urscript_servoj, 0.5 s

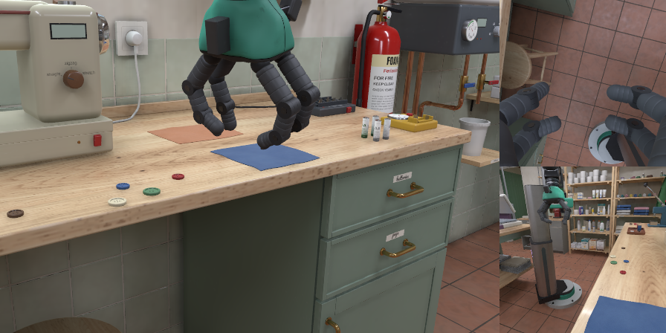R joints 107 129 161 1 -78 102, -193 -785 154, -5 -20 -98, -87 49 -6, 60, tips 18 -44 146, 18 32 133, -18 32 133, -18 -32 133. Torso joints 915. Camera -254 -234 289, 11 -95 -30, -99 -12 3
servoj([1.8741, 0.129, 0.161, 0.0130, -1.3595, 1.7845])
rq_move(134)
set_thumb([0.018, -0.044, 0.146])
set_index([0.018, 0.032, 0.133])
set_middle([-0.018, 0.032, 0.133])
set_ring([-0.018, -0.032, 0.133])
set_torso([0.915])

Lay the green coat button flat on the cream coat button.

servoj([1.8568, 0.122, 0.153, 0.0375, -1.2597, 1.1946])
rq_move(188)
set_thumb([0.018, -0.029, 0.138])
set_index([0.018, 0.018, 0.127])
set_middle([-0.018, 0.018, 0.127])
set_ring([-0.018, -0.018, 0.127])
